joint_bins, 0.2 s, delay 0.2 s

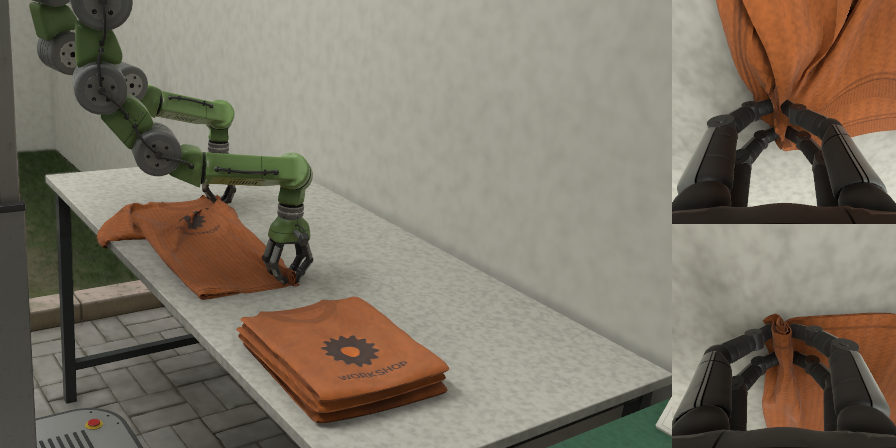R joints 14 -2 30 58 148 104 -42, 478 -293 16, 0 1 -100, -100 8 0, 12, tips 18 -16 145, 18 12 144, -18 14 145, -18 -12 144. L joints 7 12 37 26 27 -90 -4, 554 253 18, 1 0 -100, -91 40 -1, 1, tips 18 1 146, 18 -16 146, -18 -10 148, -18 7 148. Torso joints 839. Base. Camera -411 -1777 775, 53 78 -34, 84 -54 8

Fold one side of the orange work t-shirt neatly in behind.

128 128 128 128 128 128 128 42 128 124 129 128 131 128 128 132 129 128 124 128 128 128 128 128 128 128 128 0 128 128 128 128 128 128 128 128 128 128 128 128 128 128 128 128
